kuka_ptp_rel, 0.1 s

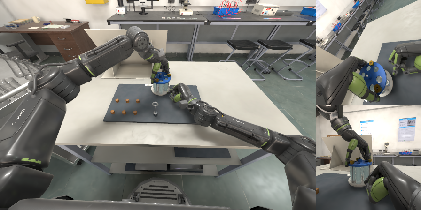R joints 51 45 -70 119 -10 -44 112, 533 -38 890, 48 66 -58, 84 -14 53, 0, tips 21 44 81, 17 46 124, 6 43 74, -10 41 66, -22 39 60. L joints 90 20 -75 75 79 -68 11, 594 10 944, -1 0 -100, -73 68 1, 93, tips 16 8 123, 21 -101 126, 4 -98 126, -12 -96 122, -28 -97 106. Torso joints 308. Base. Head 2 48. Camera 102 2 1275, 67 3 -75, 4 -100 0

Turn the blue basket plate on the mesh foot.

R: PTP_REL {A1 0.19, A2 0.04, A3 -0.01, A4 0.11, A5 0.25, A6 -0.10, A7 -0.08}
R: GRIP(0.3)
L: PTP_REL {A1 1.04, A2 1.02, A3 -1.60, A4 2.41, A5 -1.48, A6 0.10, A7 5.22}
L: GRIP(76.7)
L: SET_thumb({thumb_x -1.5, thumb_y 1.3, thumb_z 0.4})
L: SET_little({little_x 0.0, little_y 2.0, little_z 0.0})
SET_torso({t1 -1.3})
